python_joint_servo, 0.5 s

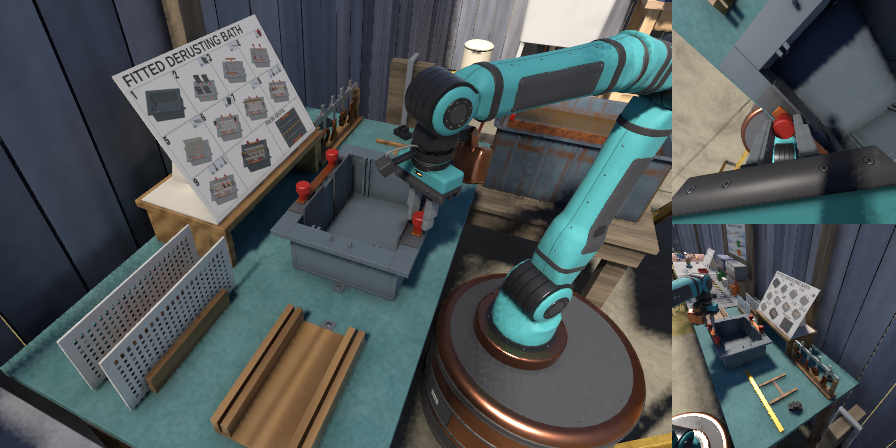R joints -54 -16 107 0 89 168, 317 351 155, 0 0 -100, 92 -40 0, 27. Base. Camera 147 934 639, 39 -65 -65, -86 -52 0
arm.servo_j([-0.944, -0.271, 1.861, -0.004, 1.552, 2.926])
arm.gripper.move(0.027)
base.move(0.000, 0.000, 0.000)

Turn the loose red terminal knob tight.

arm.servo_j([-0.945, -0.271, 1.859, -0.004, 1.555, 2.930])
arm.gripper.move(0.041)
